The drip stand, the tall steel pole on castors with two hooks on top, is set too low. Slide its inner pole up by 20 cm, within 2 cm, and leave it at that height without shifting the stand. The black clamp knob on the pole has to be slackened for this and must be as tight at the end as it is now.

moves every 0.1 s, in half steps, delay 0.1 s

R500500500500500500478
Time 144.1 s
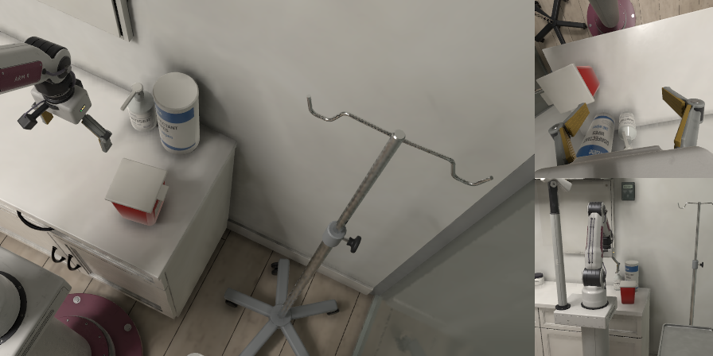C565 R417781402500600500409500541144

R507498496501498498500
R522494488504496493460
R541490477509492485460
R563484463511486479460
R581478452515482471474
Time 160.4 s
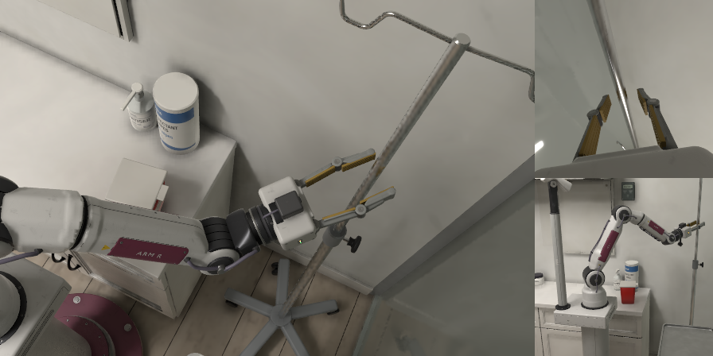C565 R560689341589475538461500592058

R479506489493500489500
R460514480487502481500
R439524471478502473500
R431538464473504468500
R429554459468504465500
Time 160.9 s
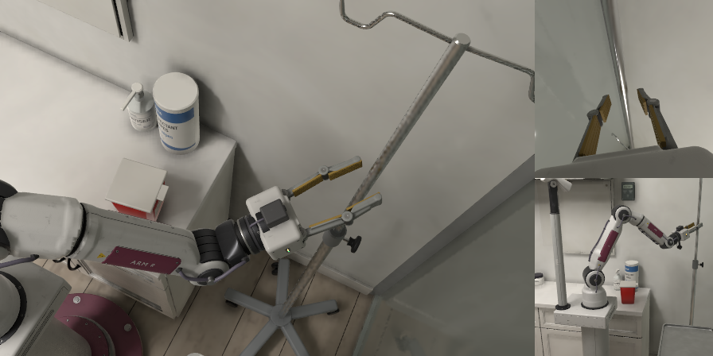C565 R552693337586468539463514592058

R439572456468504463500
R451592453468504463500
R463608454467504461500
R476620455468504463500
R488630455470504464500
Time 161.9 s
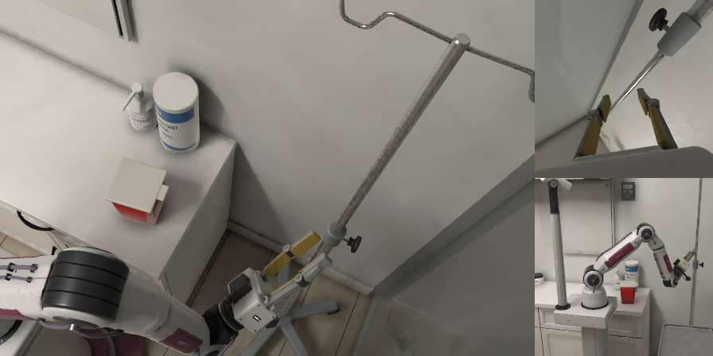C565 R544736321569450552488563577058

R539632484471504466500
R547626492468504465500
R554612502468504465500
R557592512468506465500
R560568526468506465500
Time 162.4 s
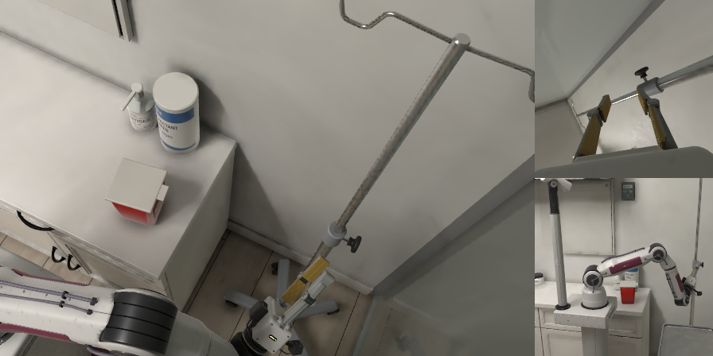C565 R555762319557446562509579561058

R565540543469506469500
R568514555475506474500
R566490561483504484500
R557476562
R545468552
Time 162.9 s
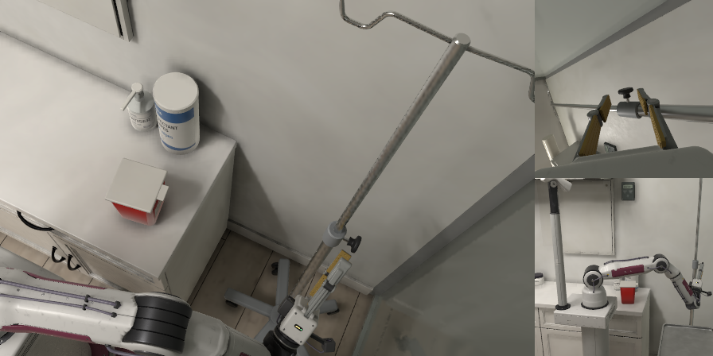C565 R567763330550447568523584549058

R534470543
R522476529
R515484519
hold
hold
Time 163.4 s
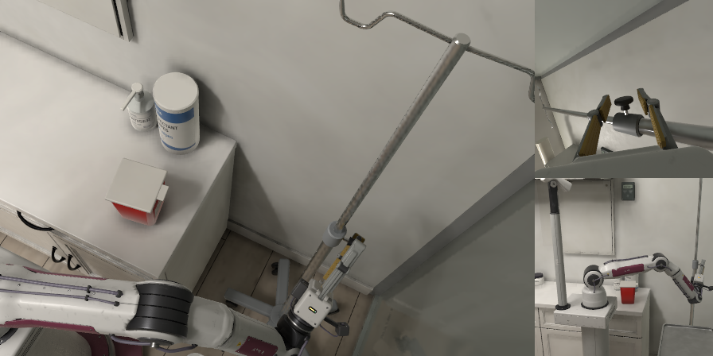C565 R571760335550447568522584549058

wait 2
R500500500500500500460
R500500500500500500460
R500500500500500500460
hold
R500500500500500500460
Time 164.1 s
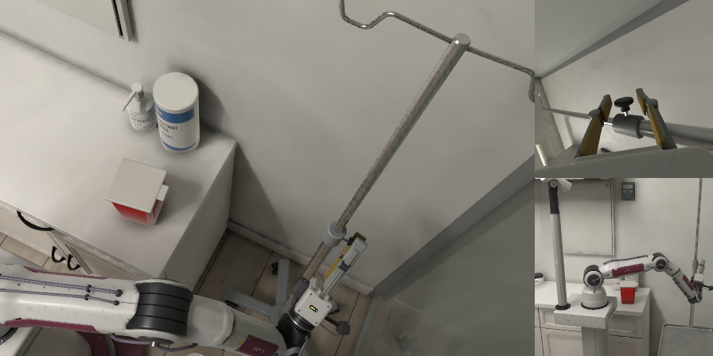C565 R571760335551447568523584549036

R500500500500500500490
R500500500500500500490
R500502500495500503490
R500502500485500506500
R500502500474500513500
R500502500465500515500
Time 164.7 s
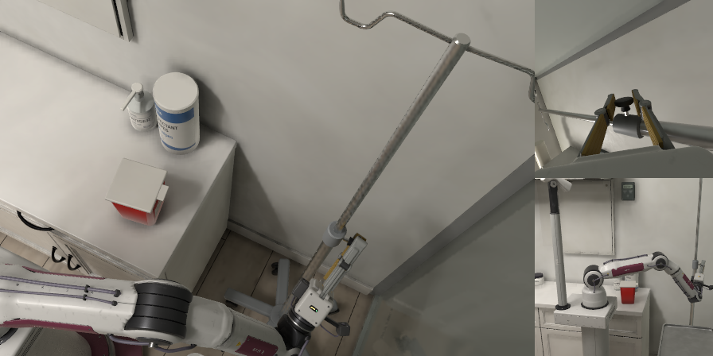C565 R571760335552453571520588543036

R500502500459500519500
R500502500456500520500
R500502500456500522500
R500502500456500522500
R500502500456500522500
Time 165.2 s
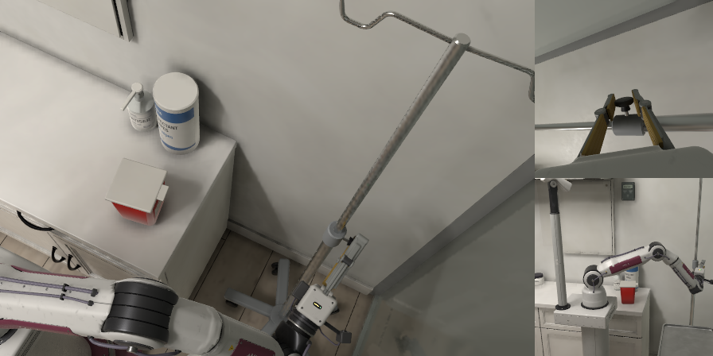C565 R571760335556486581506599512036

R500502500456500522500
R500502500456500520500
R500502500456500520500
R500502500456500520500
R500502500456500520500
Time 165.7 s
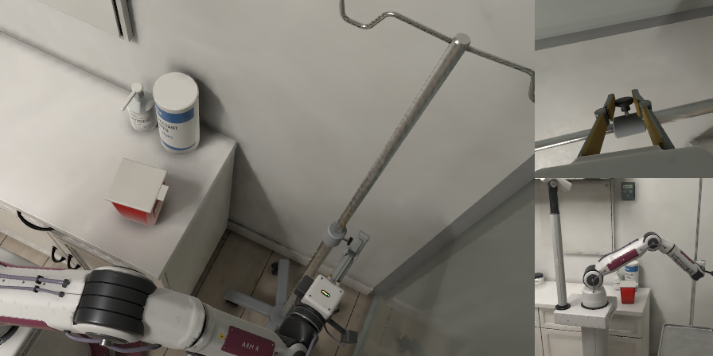C565 R571760335556517581492599484036

R501502502456500520500
R501502502455500518500
R500502500459500517500
R500502500464500513500
R500502500473500509500
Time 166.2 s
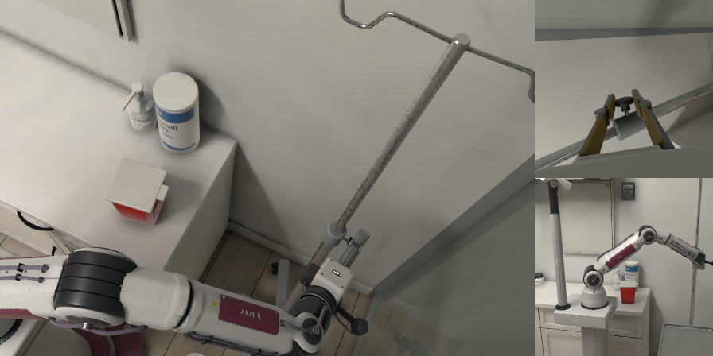C565 R571760335551549570478587455036

R500502500479500507500
hold
hold
hold
hold
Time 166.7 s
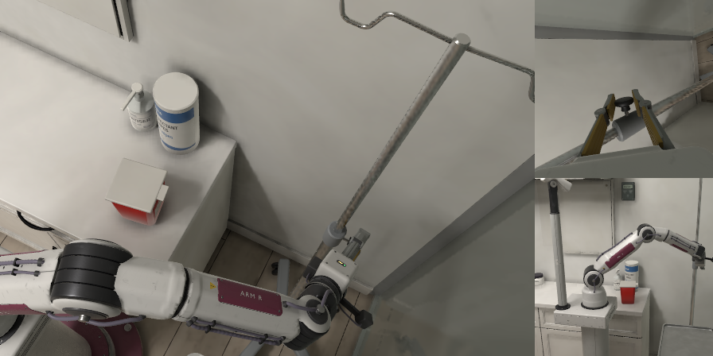C565 R571760335550555567477583450036

hold
R500500500500500500500
hold
hold
hold
R500500500500500500522
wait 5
R498498499
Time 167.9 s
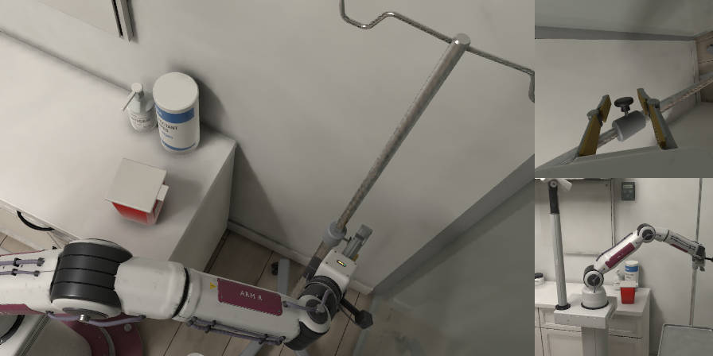C565 R571760335550555567477583450058

R488488487496500501500
R477476469
R459454445
R445438423
R434426412
